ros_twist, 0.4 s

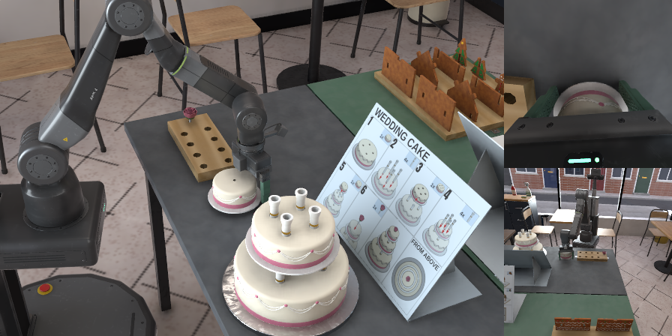R 568 -9 802, 4 2 -100, 50 -87 0, 101. Base. Camera 465 -1424 1913, 6 80 -60, 100 -7 0

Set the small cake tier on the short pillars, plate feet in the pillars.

twist: {linear: {x: -0.096, y: -0.047, z: 0.002}, angular: {x: -0.01, y: 0.00, z: 0.10}}
gripper: {position: 0.100}
cmd_vel: {linear: {x: 0.000, y: 0.000}, angular: {z: 0.000}}
